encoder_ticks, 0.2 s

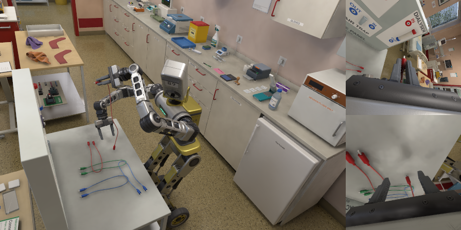R joints 56 51 -57 103 -84 82 124, 423 -156 65, -9 49 -87, -98 -18 0, 70. L joints 119 9 -63 89 -116 84 107, 464 -90 515, 80 -42 -42, 0 -71 71, 12. Torso joints 355. Base. Camera 683 1064 1168, -42 -69 -59, -89 44 11
2686,2629,1398,3214,1088,2981,3457,70,3402,2145,1326,3064,733,3004,3268,12,355,0,0,2048

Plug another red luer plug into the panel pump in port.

2670,2592,1374,3237,1044,2949,3505,70,3402,2145,1326,3065,733,3004,3268,0,356,0,0,2048
